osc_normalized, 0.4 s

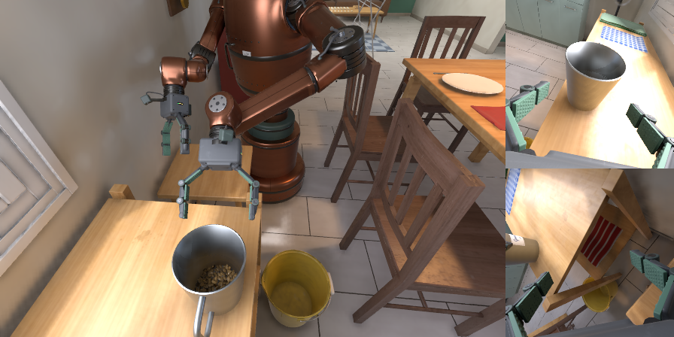R 718 318 810, 42 50 -76, 12 -86 -50, 138. L 764 638 850, 56 64 -52, 75 -66 0, 138. Camera 899 933 1282, -47 -58 -67, -77 64 -1

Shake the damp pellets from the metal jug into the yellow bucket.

[0.002, -0.002, -0.141, 0.000, 0.000, 0.000, -1.00, 0.001, 0.003, -0.006, 0.000, 0.000, 0.000, -1.00]
